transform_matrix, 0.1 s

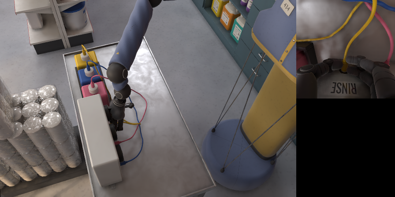R 891 -160 50, 29 0 -96, 5 100 1, 7, tips 0 -18 160, 15 9 161, -15 14 162. Camera 995 572 1275, -22 -54 -81, -92 38 0
matrix: -0.957 0.048 0.285 0.891 0.049 0.999 -0.003 -0.160 -0.285 0.012 -0.958 0.050; gripper: 0.007; thumb: 0.000 -0.018 0.160; index: 0.015 0.009 0.161; middle: -0.015 0.014 0.162

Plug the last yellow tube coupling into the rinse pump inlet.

matrix: -0.958 0.047 0.283 0.889 0.049 0.999 -0.001 -0.160 -0.283 0.012 -0.959 0.048; gripper: 0.000; thumb: 0.000 0.000 0.147; index: 0.015 -0.002 0.152; middle: -0.015 -0.002 0.151
